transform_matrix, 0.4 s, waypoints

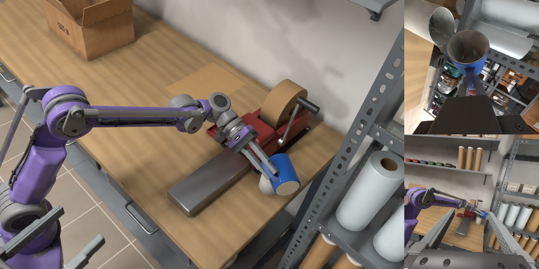R 218 -66 437, 55 83 -7, 83 -55 5, 80. L 611 260 175, 64 -70 -32, 55 12 83, 14. Camera 388 -335 954, 3 68 -73, 100 1 6
right matrix: -0.002 0.835 0.550 0.218 0.085 -0.548 0.832 -0.066 0.996 0.049 -0.070 0.437; gripper: 0.080
left matrix: 0.541 0.548 0.638 0.611 0.702 0.122 -0.701 0.260 -0.462 0.828 -0.318 0.175; gripper: 0.014

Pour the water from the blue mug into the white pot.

right matrix: -0.003 0.835 0.550 0.217 0.085 -0.548 0.832 -0.066 0.996 0.049 -0.070 0.437
left matrix: 0.532 0.513 0.674 0.611 0.640 0.278 -0.716 0.272 -0.554 0.813 -0.180 0.183; gripper: 0.000
